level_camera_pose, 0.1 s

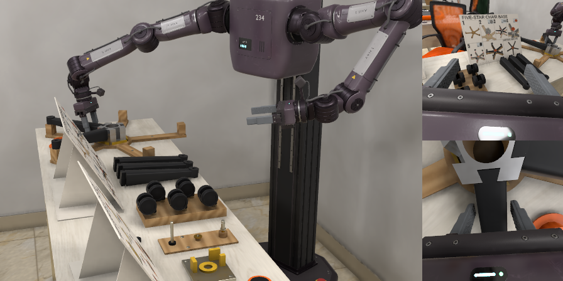R -482 685 2252, 20 98 -7, -31 0 -95, 58. L 121 455 1627, -97 15 17, 17 2 98, 110. Base. Camera 735, 0 31 95, 100 0 0
R380671813520598493469500405058 L530614657403515517517502598110 B500500500

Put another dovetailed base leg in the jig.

R380667813
